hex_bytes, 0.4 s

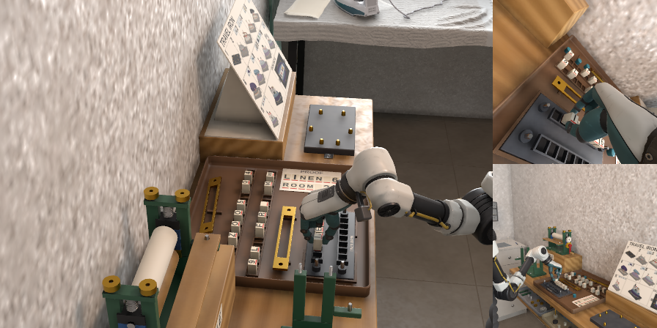R 146 958 1202, 2 99 15, -99 0 14, 6, tips 15 32 124, 16 59 126, 7 45 63, -10 43 56, -22 42 51. Base. Camera 1874, 0 54 84, 100 1 0

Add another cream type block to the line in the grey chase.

81180087A800800800FFF800800800800800800800800800800800800800800800800800800
